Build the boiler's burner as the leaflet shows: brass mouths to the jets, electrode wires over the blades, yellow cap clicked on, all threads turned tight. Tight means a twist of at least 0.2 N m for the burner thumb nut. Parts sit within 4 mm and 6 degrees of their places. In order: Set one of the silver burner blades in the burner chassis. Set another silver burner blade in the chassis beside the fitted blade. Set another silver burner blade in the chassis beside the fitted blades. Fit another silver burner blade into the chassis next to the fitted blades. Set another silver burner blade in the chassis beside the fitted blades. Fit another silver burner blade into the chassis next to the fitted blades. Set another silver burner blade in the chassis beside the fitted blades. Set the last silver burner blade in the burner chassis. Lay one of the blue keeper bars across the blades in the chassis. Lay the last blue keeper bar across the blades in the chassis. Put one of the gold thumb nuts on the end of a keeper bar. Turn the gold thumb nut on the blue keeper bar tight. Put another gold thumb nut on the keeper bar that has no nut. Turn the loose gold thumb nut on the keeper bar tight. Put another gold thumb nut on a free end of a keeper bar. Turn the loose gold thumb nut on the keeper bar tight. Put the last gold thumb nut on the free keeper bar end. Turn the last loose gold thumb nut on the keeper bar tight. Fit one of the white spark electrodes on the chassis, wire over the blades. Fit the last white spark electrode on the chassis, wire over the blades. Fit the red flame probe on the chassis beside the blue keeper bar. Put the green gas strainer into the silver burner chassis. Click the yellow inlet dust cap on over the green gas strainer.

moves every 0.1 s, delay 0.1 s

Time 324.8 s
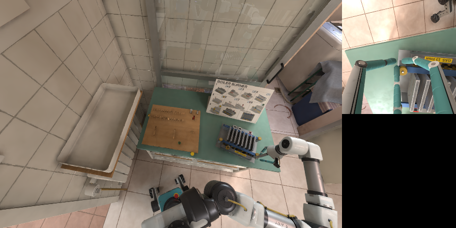C560 R651731296500600499437501577015t500486699i512507699m488501699e636664208

R495487506m491535503
Rm495531501
Rm501527500
Rm508487498
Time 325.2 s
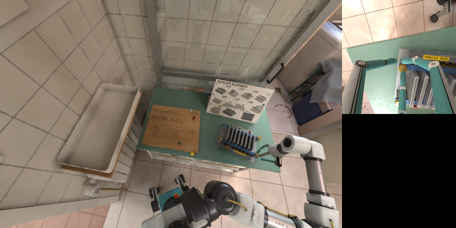C560 R651727296500600500436500577033t500486699i512507699m478534703e637664208

Rm509473497
Rm507475497
Rm503486498
R500499499
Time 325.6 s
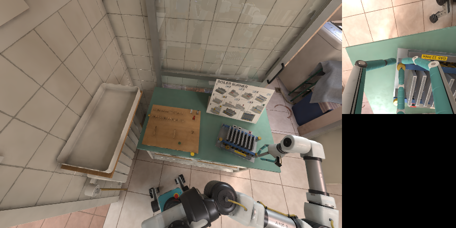C560 R651727296500600500436500577019t500486699i512507699m486513700e637664208

Rm501498500
hold
hold
Rt500497500i503501500m498501500
Rt500491500i508504500m493504500
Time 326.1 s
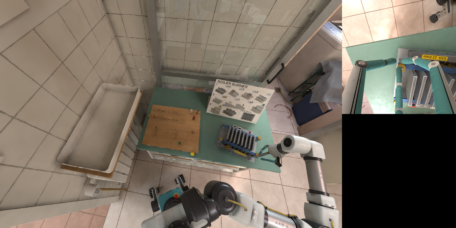C560 R651727296500600500436500577016t500486699i512507699m487508699e637664208

Ri507504500
hold
hold
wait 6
R498498505500484500500
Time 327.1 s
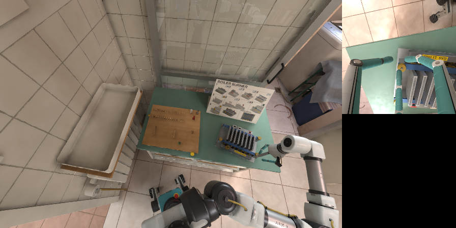C560 R651727296500600500436500577033t500477699i520511700m480512700e637664208

R498498510500468500500e505496513
R498498514500455500500e506497516
R499500514500455500500e506499517
R499507510500468500500
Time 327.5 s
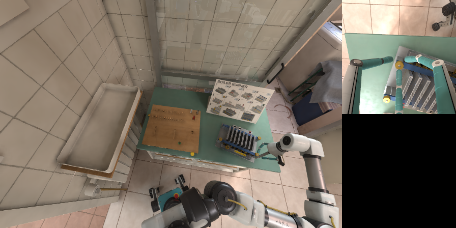C560 R651727299500600500416500555033t500477699i520511700m480512700e638663211

R499513505500483500500
R499513501
hold
hold
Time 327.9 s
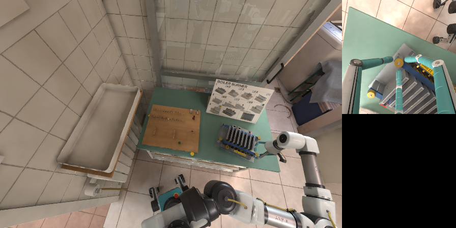C560 R650731302500600499404500528033t500477699i520511700m480512700e639664213

hold
hold
Rt500504500i495497500m504497500
hold
Rt500504500m504497500
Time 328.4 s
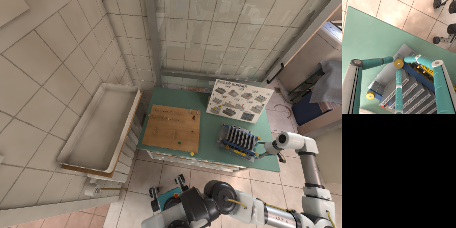C560 R650732302500600499404500529028t500479699i517510700m482510700e639664213

Rt500504500i496498500m504498500
Rt500504500
Rt500500501i498499499m501500499
Rt500512496i483490493m517490493
Rt500524490i469482485m531482485
Rt500527488i466480482m534481483
Rt500524490i468481484m531482485
R499499499501503499500t500519493i473483487m527485488
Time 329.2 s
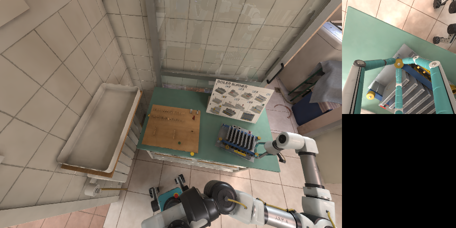C560 R650732302500600499404500529018t500485698i513508699m487507699e639664213

R499499499501508499500t500516495i477485490m523487490
R499500499500513500500t500516494i477485489m524487489
R499501499500515500500i476485489e500505503
R499501499500516500500i475487489m523485490
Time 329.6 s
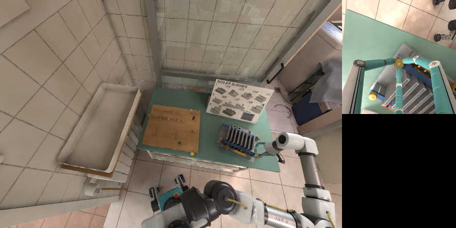C560 R650732302500600500408500538018t500484698i514507699m487509699e639664213

R499501499500517500500t500519493i471486487m525483488
R499500499500514500500t500524491i465484483m530479485
Rt500528489i460483480m533476482
Rt500529488i458483479m533474481
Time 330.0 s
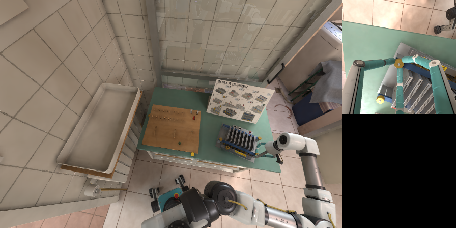C560 R651731301500600500415500553018t500484698i515505699m489510698e639664212

Ri457484479m532473481
Ri458485479m531473481
Rt500528489
R499500498500503500500
R499500498500507500500i457486479m530472481
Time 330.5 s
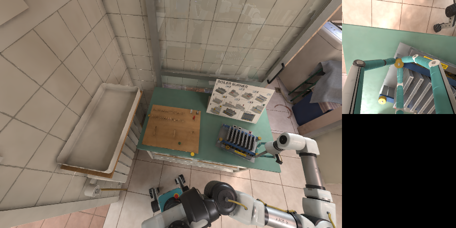C560 R651731301500600500416500555018t500484698i515505699m490510698e639664212

R499500498500509500500
Ri457487479m529471481
hold
Ri456488479m529470481
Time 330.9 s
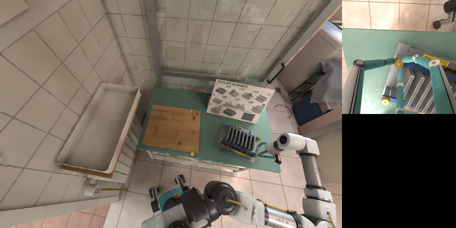C560 R651731301500600500421499561018t500484698i515505699m489510698e639664212

hold
hold
R499500499499505500500t501528489i456489479m529469481
R499500499499509500500e501505504
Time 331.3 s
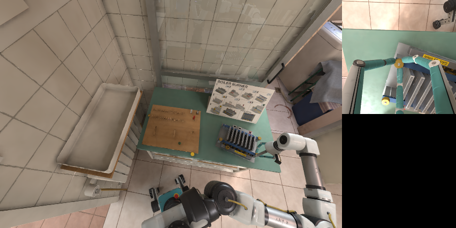C560 R651731301500600500421499561018t500484698i515506699m489509698e639664212

R499500499500513500500
R499500499500513499500
R499500498500510499500
Rt501528489i455489479m529468481
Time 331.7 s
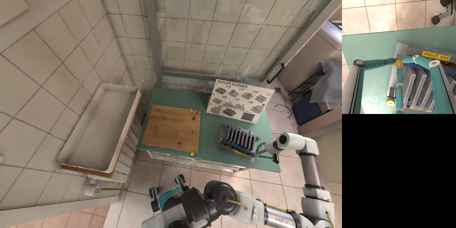C560 R651732302500600500430500571018t500484698i515506699m489509698e639665213

hold
hold
R499500499500504500500t501528489i455490479m528467481
R499500499500507500500
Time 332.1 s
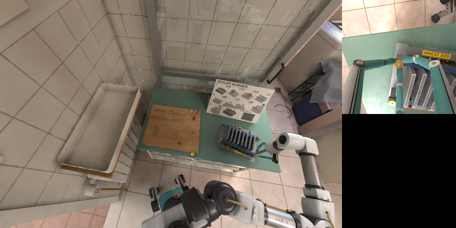C560 R651732302500600500431500573018t500484698i514506699m489509698e639665212

R499500499500509500500
R499500499500509500500
Rt501528489i455491479m527467481
R499500499500504500500
